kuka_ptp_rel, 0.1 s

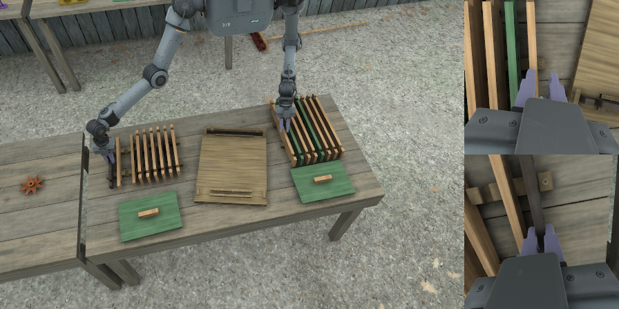R joints 21 28 60 45 -11 -74 -53, 371 -730 48, 17 -1 -98, -1 -100 1, 13. L joints -16 13 -18 115 -2 -65 13, 413 154 105, 49 -11 -86, -21 -98 0, 22. Torso joints 490. Base. Camera 1382 -339 1390, -56 13 -82, 22 98 0

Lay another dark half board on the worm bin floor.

R: PTP_REL {A1 0.28, A2 -0.54, A3 0.70, A4 3.04, A5 -0.94, A6 -3.14, A7 0.12}
R: GRIP(0.4)
L: PTP_REL {A1 0.04, A2 0.00, A3 -0.05, A4 -0.03, A5 0.04, A6 0.00, A7 0.00}
